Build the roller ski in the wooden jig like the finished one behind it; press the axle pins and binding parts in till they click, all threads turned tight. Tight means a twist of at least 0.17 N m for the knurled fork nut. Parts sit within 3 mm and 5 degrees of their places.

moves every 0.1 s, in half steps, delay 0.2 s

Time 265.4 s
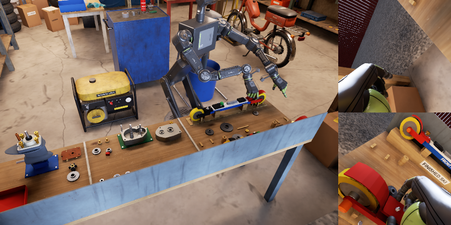C540 R658756601503600500540499409017t518524607i518568608m506545563r490543556l478541551e570723623 L726765635536591522448500586072t516513623i516394624m506457575r490460566l479461560e678702718

R497508500
hold
hold
hold
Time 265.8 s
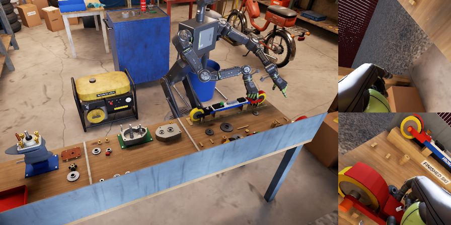C540 R658758601503600499540498409017t518524607i518568608m506545563r490543556l478541551e570723624 L726765635536591522448500586072t516513623i516394624m506457575r490460566l479461560e678702718

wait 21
Rt500508497i501491497 Lt500496502i500501501
R497500500t500504499i500495499 Li499504501
R497498500t500499500i500500501
R497496500t500497500i500502500 Li500502501
R497494500t500495500i500505500 L496492502t499493500i500508501
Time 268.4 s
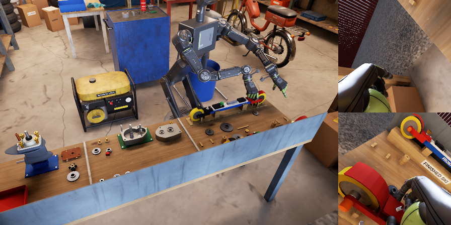C540 R658758601503600500540498409018t518524607i518568608m506545563r490543556l478541551e570723624 L726765635536591522448500586068t515510624i515397624m506457575r490460566l479461560e678702718

R497482500t497492500i499509499m500499503r500498502l500499501 L489474511t499487499i500514497
R496464502t498495500m500499507r500499504l500499503 L477450523t500488498
R496444502t499498499m500499509r500498507l501497504 L470432532t500490494i500511489
R494428501i499501500r500499506l501499506 L466422537t501489487i501512484
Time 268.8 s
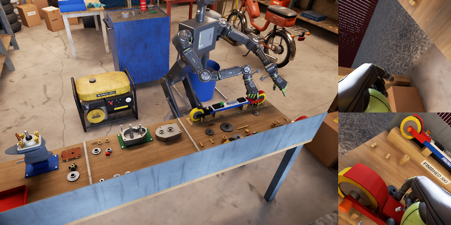C540 R658755601503600500540499409027t517517607i517575608m506544564r490542557l478541551e570722623 L724762637536591522448500586051t515499624i515409624m506457575r490460566l479461560e679700722

R496418499t500501500m500500505r500500504l500500504 L465420536t500489485i501511487
R496414499r500500502l500500503e516458472 L466422534502502501500t501489488i502510493e516464538
R497426500r500500502l500500502e513452467 L472434529t501488493i501509498
R496442499e511462479 L477448523i501505500
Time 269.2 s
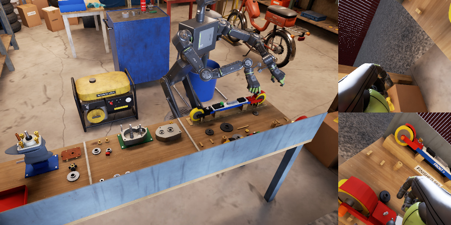C540 R658740601503600500540498409028t516517607i516577608m506543573r490541563l478540557e573716619 L718746644537591521449501586030t516485610i516424608m506457575r490460566l479461560e683694733

R498466499500498500500r500500502l501500502 L486470512t500496499i500505500
Rr500499501 Li500503500
R497500500500500500500
Lt500498500
